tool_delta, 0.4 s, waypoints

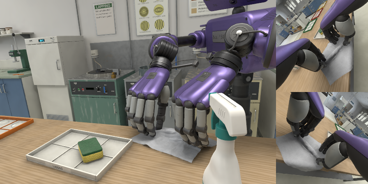R 42 344 713, -4 100 -9, -57 -9 -81, 39, tips 27 50 217, 37 115 219, 7 115 219, -22 115 213, -48 118 191. L 161 327 597, 0 100 0, 93 0 36, 0, tips 26 -72 218, 37 -94 220, 7 -89 220, -22 -88 213, -49 -92 191. Camera 373, -2 26 97, 100 7 0

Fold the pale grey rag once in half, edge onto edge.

R500505495499500500513t500490500i500502500m500503500r500504500l500504500 L500499500t505462484i498522491m501510495r500500500l500500500
